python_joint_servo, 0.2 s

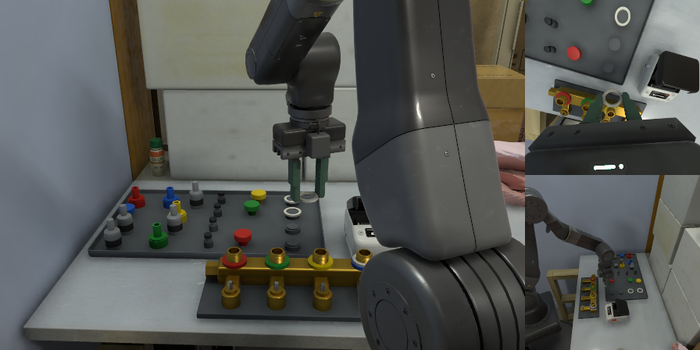R joints -1 29 99 0 52 1, 477 -59 887, 0 0 -100, 0 -100 0, 35. Torso joints 390. Base. Camera -186 249 1228, 87 -30 -39, -33 -94 -1
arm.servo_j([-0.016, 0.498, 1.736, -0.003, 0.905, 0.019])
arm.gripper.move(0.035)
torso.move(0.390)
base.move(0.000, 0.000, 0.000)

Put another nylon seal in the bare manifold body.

arm.servo_j([-0.038, 0.430, 1.885, -0.002, 0.830, 0.042])
arm.gripper.move(0.025)
